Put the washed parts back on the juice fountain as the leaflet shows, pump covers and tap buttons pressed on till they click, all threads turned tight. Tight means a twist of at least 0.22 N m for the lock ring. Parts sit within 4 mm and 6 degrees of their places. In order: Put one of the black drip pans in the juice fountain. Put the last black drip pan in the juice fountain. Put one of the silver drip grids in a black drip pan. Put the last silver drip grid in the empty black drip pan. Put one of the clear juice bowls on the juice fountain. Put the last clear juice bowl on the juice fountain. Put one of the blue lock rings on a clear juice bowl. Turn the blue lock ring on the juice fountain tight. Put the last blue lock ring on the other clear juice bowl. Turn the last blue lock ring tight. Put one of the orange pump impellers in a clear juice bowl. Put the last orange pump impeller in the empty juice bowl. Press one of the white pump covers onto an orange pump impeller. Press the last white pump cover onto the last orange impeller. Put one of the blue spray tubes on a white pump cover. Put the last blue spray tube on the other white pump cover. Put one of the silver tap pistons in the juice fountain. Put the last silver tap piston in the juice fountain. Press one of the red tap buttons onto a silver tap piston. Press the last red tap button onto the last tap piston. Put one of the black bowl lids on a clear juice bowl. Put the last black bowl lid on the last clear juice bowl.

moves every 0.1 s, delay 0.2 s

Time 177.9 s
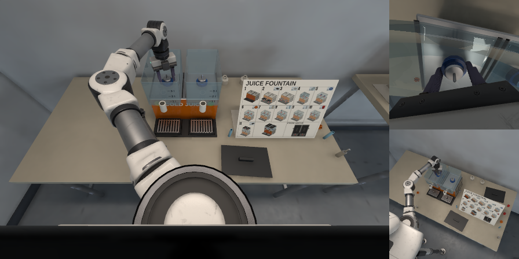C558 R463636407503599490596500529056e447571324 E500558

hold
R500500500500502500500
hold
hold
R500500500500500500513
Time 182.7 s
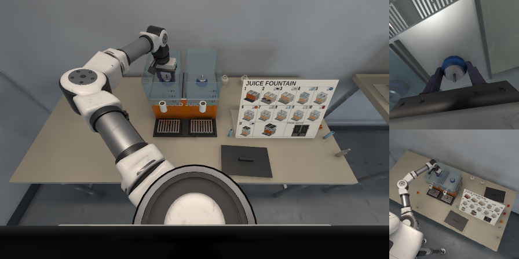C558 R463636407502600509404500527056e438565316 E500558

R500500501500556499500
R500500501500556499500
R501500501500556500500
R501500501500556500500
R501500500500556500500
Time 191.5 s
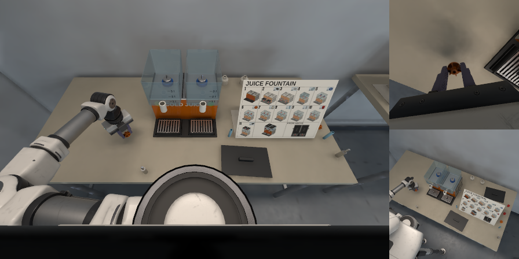C558 R416664345499600500571500571030e409581258 E500558

R500486500
R500470500
R499457500
R500450501
R501446501
R503446503500499499500
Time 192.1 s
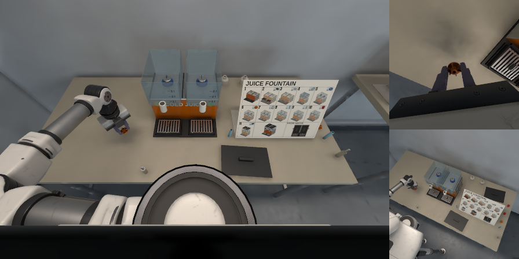C558 R416653345499600501571500571030e409574257 E500558

R507447508
R510449514499498500500
R515453520499497500500
R519456524500497500500
R523461529500496500500
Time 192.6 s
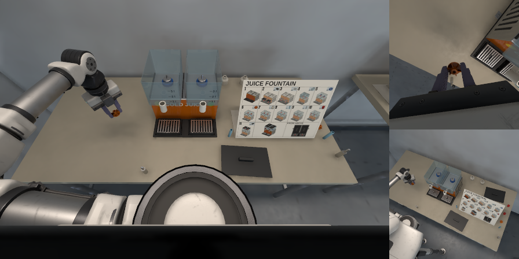C558 R418623349500600500569500572030e410559259 E500558

R525465533500496500500
R527470536500496500500
R529474538500495500500
R531479539500495500500
R532484540500495500500
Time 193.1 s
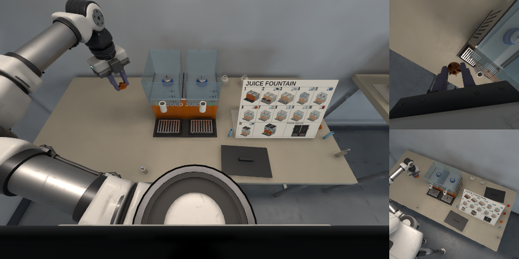C558 R431602365500600500564500577030e416549276 E500558

R532489542501495500500
R533494543501495500500
R533500543500495500500
R532507541500496500500
R528516535501496500500
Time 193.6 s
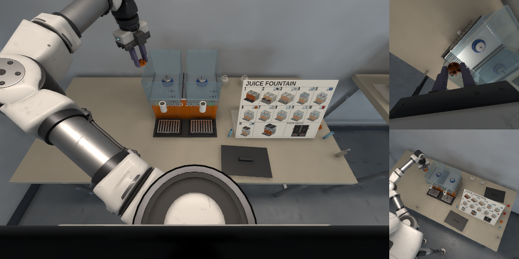C558 R448594388500600500556500583030e429546300 E500558

R522522528501497500500
R514527520501498500500
R509530513
R506532508
R504532504500499500500
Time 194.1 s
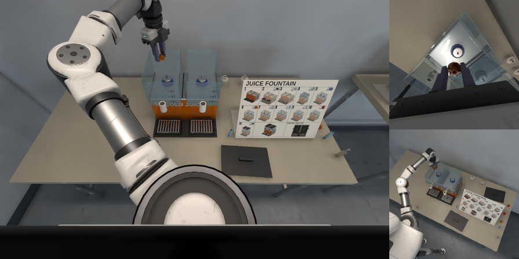C558 R462603405500600499551500586030e443552317 E500558

R501531502
R500525501
R500515500
hold
hold
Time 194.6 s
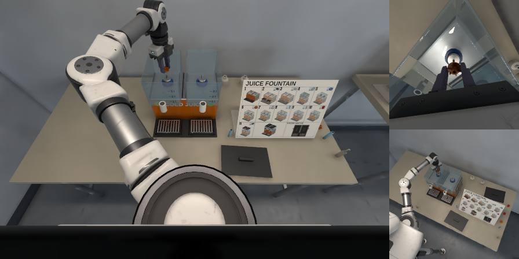C558 R464620407500600499549500587030e443560320 E500558

hold
R500506499
R499512498
R499513498500500499500
R500511499
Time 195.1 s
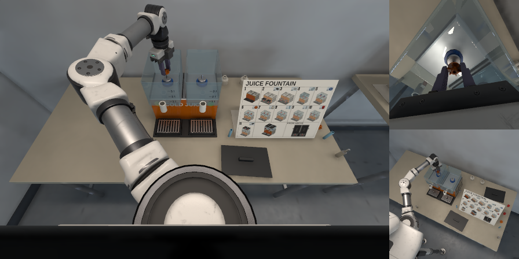C558 R464623407500600500549500587030e443561320 E500558

R500513500
R501516500
R501511500
R500504499
hold
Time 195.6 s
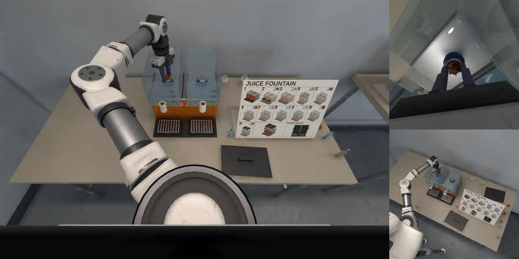C558 R463630407501600500549500587030e442565319 E500558

hold
R500500499
R500499499500500500515
hold
hold
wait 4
